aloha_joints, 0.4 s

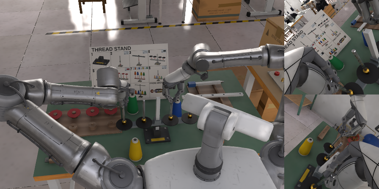R joints 103 58 -86 116 118 -45 -16, 555 -28 224, 0 -2 -100, 4 100 -2, 0, tips 17 43 133, 26 57 135, 6 54 134, -11 44 64. L joints 113 79 -108 139 65 -51 73, 551 187 225, -1 2 -100, -94 34 2, 0, tips 17 -42 134, 26 -57 135, 7 -57 135, -11 -45 63. Torso joints 560. Base. Camera -358 210 1028, 76 -9 -64, -12 -99 -1
[1.965, 1.386, -1.893, 2.426, 1.130, -0.885, 1.282, 0.00, 0.017, -0.042, 0.134, 0.026, -0.057, 0.135, 0.007, -0.057, 0.135, -0.011, -0.045, 0.063, 1.804, 1.009, -1.507, 2.018, 2.060, -0.790, -0.280, 0.00, 0.017, 0.043, 0.133, 0.026, 0.057, 0.135, 0.006, 0.054, 0.134, -0.011, 0.044, 0.064, 0.560, 0.000, 0.000, 0.000]

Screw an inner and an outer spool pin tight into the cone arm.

[1.992, 1.410, -1.882, 2.262, 1.770, -0.614, 0.195, 0.00, 0.018, -0.052, 0.130, 0.024, -0.052, 0.133, 0.006, -0.052, 0.133, -0.011, -0.046, 0.060, 2.023, 1.038, -1.863, 2.253, 1.326, -0.592, 0.904, 0.00, 0.018, 0.051, 0.131, 0.025, 0.051, 0.133, 0.007, 0.053, 0.133, -0.011, 0.045, 0.061, 0.560, 0.000, 0.000, 0.000]
